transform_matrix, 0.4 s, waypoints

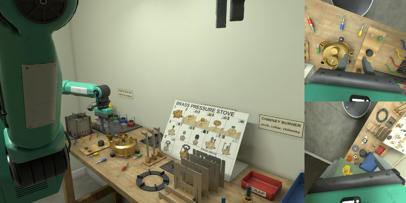R 401 -532 602, 0 0 -100, 65 76 0, 110. L 444 268 135, 1 -1 -100, -27 96 -1, 45. Base. Camera 36 -802 548, 55 80 -23, 82 -57 -4
right matrix: -0.761 0.648 0.001 0.401 0.648 0.761 -0.002 -0.532 -0.002 0.000 -1.000 0.602; gripper: 0.110
left matrix: -0.964 -0.265 0.007 0.444 -0.265 0.964 -0.008 0.268 -0.005 -0.010 -1.000 0.135; gripper: 0.045
base: 0.000 0.000 0.000

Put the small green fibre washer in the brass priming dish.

right matrix: -0.762 0.648 0.001 0.401 0.648 0.762 -0.001 -0.532 -0.002 0.000 -1.000 0.602
left matrix: -0.744 -0.668 0.003 0.374 -0.668 0.744 -0.011 0.337 0.005 -0.010 -1.000 0.101; gripper: 0.036
